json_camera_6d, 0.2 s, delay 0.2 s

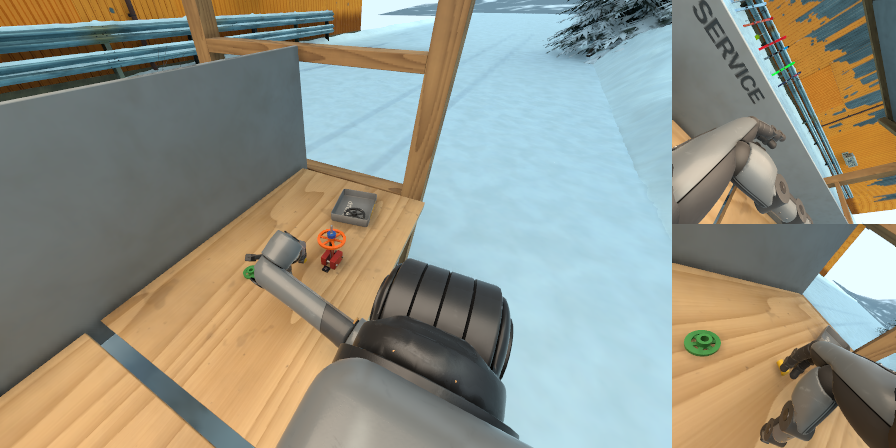R -134 135 813, 0 76 65, 5 -65 76, 75, tips 17 1 124, 28 92 125, 6 92 124, -13 40 67. L -577 148 -54, 18 -71 68, 93 -10 -34, 96, tips 17 13 122, 29 -106 123, 6 -107 125, -18 -107 121. Base. Head -62 41. Camera 706, 0 -76 -65
{"right": {"position": [-0.134, 0.135, 0.813], "rotation": [-0.999, -0.031, 0.037, 0.049, -0.650, 0.758], "gripper": 0.075, "thumb": [0.017, 0.001, 0.124], "index": [0.028, 0.092, 0.125], "middle": [0.006, 0.092, 0.124], "ring": [-0.013, 0.040, 0.067]}, "left": {"position": [-0.577, 0.148, -0.054], "rotation": [-0.311, -0.698, -0.645, 0.934, -0.098, -0.344], "gripper": 0.096, "thumb": [0.017, 0.013, 0.122], "index": [0.029, -0.106, 0.123], "middle": [0.006, -0.107, 0.125], "ring": [-0.018, -0.107, 0.121]}, "base": [0.000, 0.000, 0.000], "head": [-1.077, 0.707]}

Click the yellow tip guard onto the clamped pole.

{"right": {"position": [-0.129, 0.103, 0.850], "rotation": [-0.994, -0.096, 0.046, 0.100, -0.694, 0.713], "gripper": 0.075, "thumb": [0.017, 0.001, 0.124], "index": [0.028, 0.092, 0.125], "middle": [0.006, 0.092, 0.125], "ring": [-0.013, 0.040, 0.067]}, "left": {"position": [-0.577, 0.148, -0.054], "rotation": [-0.311, -0.698, -0.645, 0.934, -0.098, -0.344], "gripper": 0.096, "thumb": [0.017, 0.013, 0.122], "index": [0.029, -0.106, 0.124], "middle": [0.006, -0.107, 0.125], "ring": [-0.018, -0.107, 0.121]}, "base": [0.000, 0.000, 0.000], "head": [-1.076, 0.707]}
